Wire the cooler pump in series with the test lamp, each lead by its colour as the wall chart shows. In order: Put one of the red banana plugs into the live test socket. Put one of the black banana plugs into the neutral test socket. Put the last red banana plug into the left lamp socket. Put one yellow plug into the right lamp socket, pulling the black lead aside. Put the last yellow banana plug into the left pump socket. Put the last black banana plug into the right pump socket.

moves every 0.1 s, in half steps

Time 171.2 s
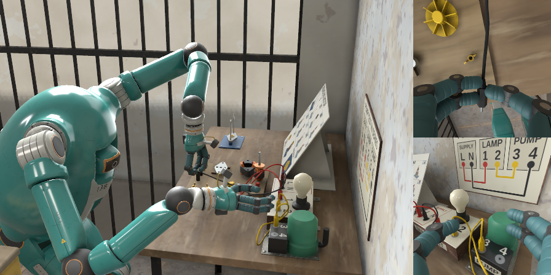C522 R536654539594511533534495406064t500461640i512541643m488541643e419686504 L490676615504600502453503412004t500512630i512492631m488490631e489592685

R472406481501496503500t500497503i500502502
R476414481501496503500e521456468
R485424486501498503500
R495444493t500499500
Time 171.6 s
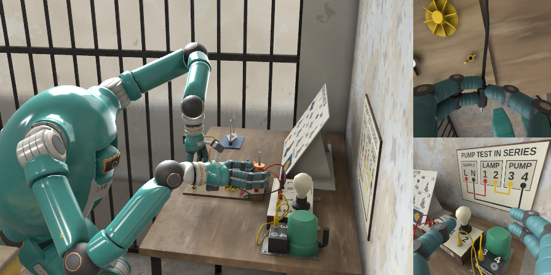C522 R530633536593513536536496407073t500455645i512545647m488545646e424677496 L490676615504600502453503412004t500512630i512492631m488490631e489592685

R501464498
R503484499
hold
hold
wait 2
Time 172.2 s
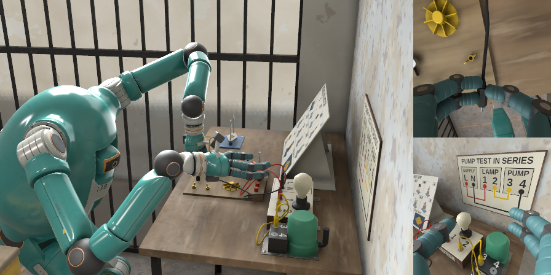C522 R530628535593513536536496407075t500454645i512545647m488545646e426674495 L490676615504600502453504412004t500512630i512492631m488490631e489592685

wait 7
B500500499
B500499497
B501497495
B501496493
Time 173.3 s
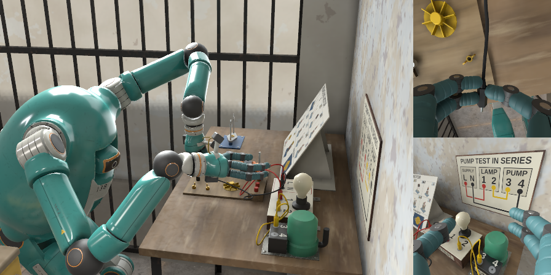C522 R529628534593513535535496407075t500454645i512545647m488545646e425674495 L490676614504600502452503412004t500512630i512492631m488490631e490592684

B501496491
B502495488
B502494487
B502493485
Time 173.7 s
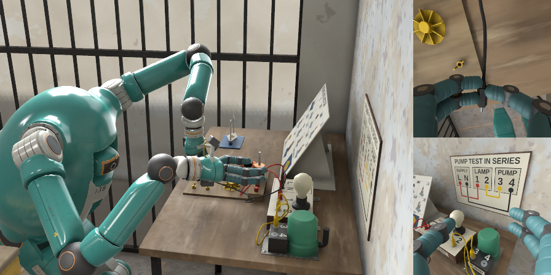C522 R527628527594513532532496405075t500454645i512545647m488545646e421674491 L490676608504600502449503414004t500512630i512492631m488490631e492592678

B502492484
B502492483
B502492483
B503492483
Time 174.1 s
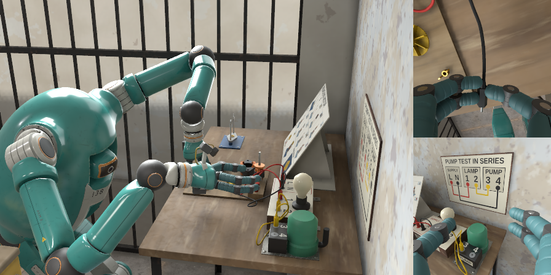C522 R522628516595513527528496404075t500454645i512545647m488545646e415674486 L490676599504600501445504417004t500512630i512492631m488490631e496592669

B503492484
B502492484
B502493485
B502494486
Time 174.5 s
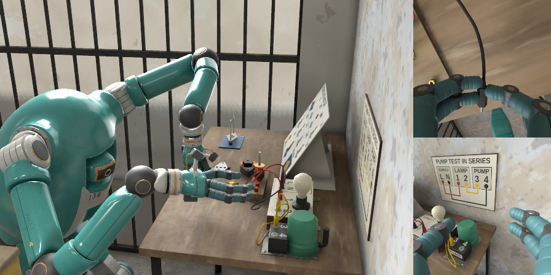C522 R517628506597513522523496403075t500454645i512545647m488545646e409674481 L489676590504600501441504419004t500512630i512492631m488490631e498592659

B502494488
B501495490
B501496492
B501497494
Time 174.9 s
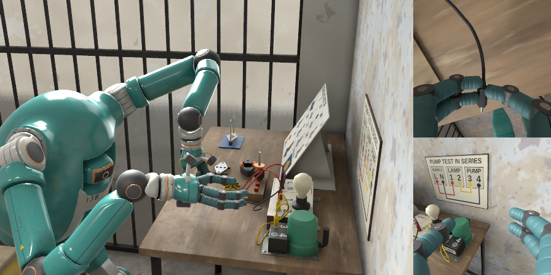C522 R514628499597513519520496402075t500454645i512545647m488545646e405674478 L489676584504600501438504421004t500512630i512492631m488490631e500592654

B501498496
hold
B500500499
B500499498
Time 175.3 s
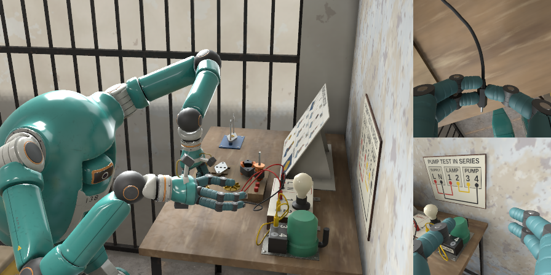C522 R513629498597513518519496402075t500454645i512545647m488545646e404674477 L489676583504600501438504422004t500512630i512492631m488490631e500592652

B500499497
B500498496
B501497495
B501497493
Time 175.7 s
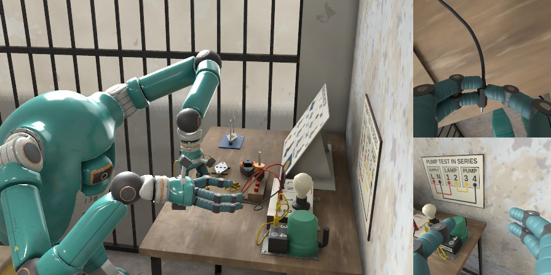C522 R512628495598513517518496402075t500454645i512545647m488545646e402674476 L488676581504600501437503423004t500512630i512492631m488490631e501592650

B501497493
B501496492
B501496492
B501496491
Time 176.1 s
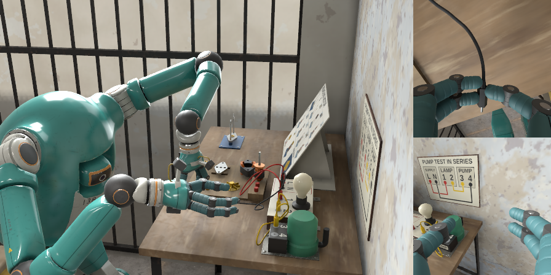C522 R510628491598513515516496401075t500454645i512545647m488545646e399674474 L487676578504600501435503424004t500512630i512492631m488490631e502592645

B501496492
B501496492
B501496492
B502497492
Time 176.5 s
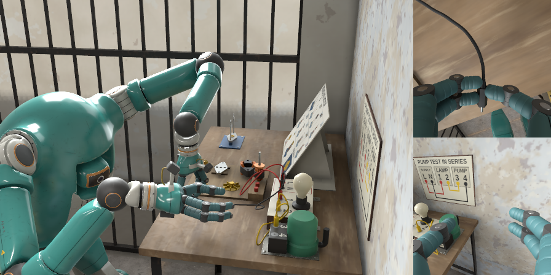C522 R506628486598513513513496401075t500454645i512545647m488545646e396674472 L486676573504600501433504426004t500512630i512492631m488490631e502592641

B501497493
B501497494
B500500500
hold
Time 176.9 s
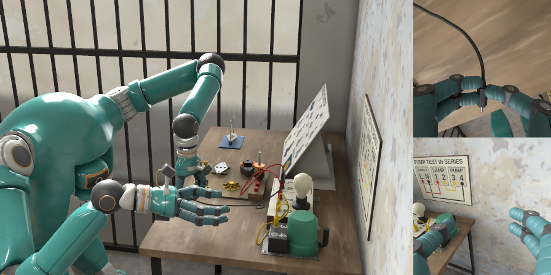C522 R504628483599513511512496401075t500454645i512545647m488545646e394674471 L486676570504600501432504427004t500512630i512492631m488490631e503592638

hold
hold
hold
hold
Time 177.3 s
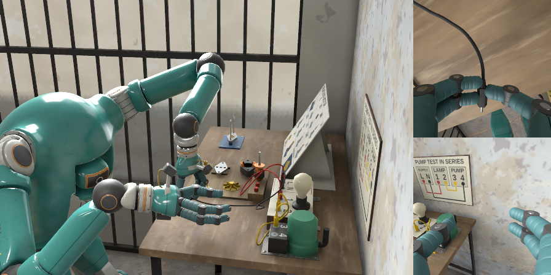C522 R505629484598513511512496401075t500454645i512545647m488545646e394674471 L486676571504600501432504426004t500512630i512492631m488490631e503592639

hold
hold
hold
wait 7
B500501502
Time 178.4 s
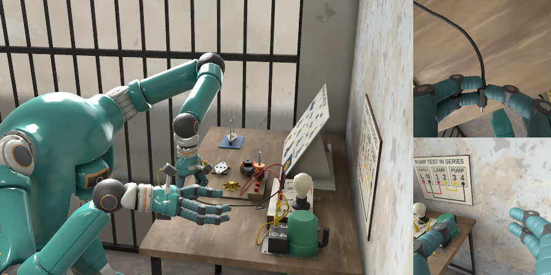C522 R505628484598513511512496401075t500454645i512545647m488545646e394674471 L486676571504600501432503426004t500512630i512492631m488490631e503592639

B499502505
B499504508
B499504508
B500500500
